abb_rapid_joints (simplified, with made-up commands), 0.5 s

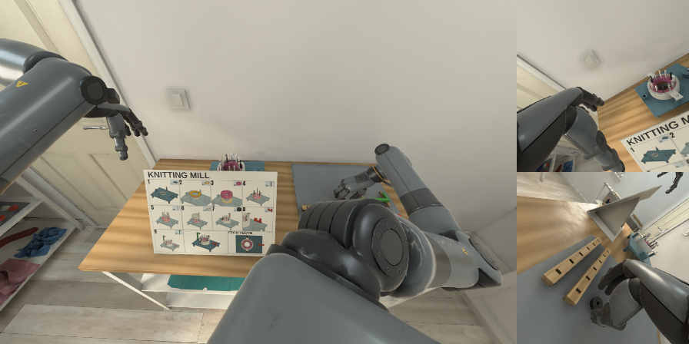R joints -52 34 64 87 99 -91 -100, 25 -669 847, 8 -11 -99, 83 56 0, 37, tips 17 20 123, 26 73 124, 6 73 124, -13 40 67. L joints 94 8 -52 64 67 -74 23, 604 -233 1165, 0 1 -100, -65 76 0, 96, tips 17 13 122, 29 -106 123, 6 -107 125, -18 -107 121. Torso joints 661. Base. Head -58 42. Camera 95 -71 1422, 39 -63 -67, -85 -53 0
T_ROB_R: MoveAbsJ [-52.2,34.4,63.7,86.8,99.5,-90.7,-99.8], v10, fine, tool0;
T_ROB_R: g_MoveTo 37.2;
T_ROB_R: Set_thumb [16.9,19.8,123.3];
T_ROB_R: Set_index [26.0,73.5,124.5];
T_ROB_R: Set_middle [5.6,73.5,124.2];
T_ROB_R: Set_ring [-13.1,40.2,66.6];
T_ROB_L: MoveAbsJ [94.4,7.7,-52.5,63.8,67.5,-74.4,23.0], v10, fine, tool0;
T_ROB_L: g_MoveTo 96.0;
T_ROB_L: Set_thumb [16.9,12.7,122.0];
T_ROB_L: Set_index [29.1,-106.0,123.5];
T_ROB_L: Set_middle [5.6,-106.9,124.6];
T_ROB_L: Set_ring [-18.0,-107.0,121.0];
Set_torso [660.7];
Set_base [0.0,0.0,0.0];
Set_head [-58.0,42.1];

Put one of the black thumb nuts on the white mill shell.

T_ROB_R: MoveAbsJ [-50.2,34.6,61.8,83.5,98.0,-89.6,-102.1], v50, fine, tool0;
T_ROB_R: Set_thumb [16.8,20.3,123.4];
T_ROB_R: Set_index [26.1,72.6,124.0];
T_ROB_R: Set_middle [5.6,72.9,123.8];
T_ROB_L: MoveAbsJ [94.3,7.8,-52.5,63.9,67.5,-74.5,23.0], v10, fine, tool0;
Set_base [0.1,0.0,0.0];
